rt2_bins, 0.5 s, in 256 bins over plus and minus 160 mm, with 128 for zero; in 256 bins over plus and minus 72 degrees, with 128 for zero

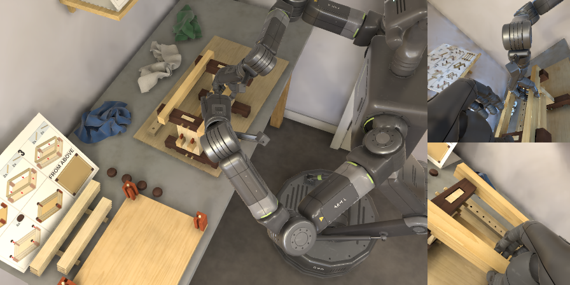R 498 35 245, 1 -1 -100, 98 -19 1, 20, tips 15 30 124, 21 65 125, 4 65 125, -13 64 121, -28 61 109. L 469 231 392, 23 -38 -90, -18 89 -42, 41, tips 15 -19 125, 21 -74 126, 5 -75 126, -13 -75 121, -27 -77 110. Base. Camera 295 849 1223, 17 -53 -83, -97 -25 -3

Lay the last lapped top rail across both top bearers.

0 128 127 128 128 128 128 242 128 128 128 128 128 128 128 128 128 128 128 128 128 128 128 128 128 128 128 128 128 147 128 128 128 128 128 128 128 128 128 128 128 128 128 128 128 128 128 128
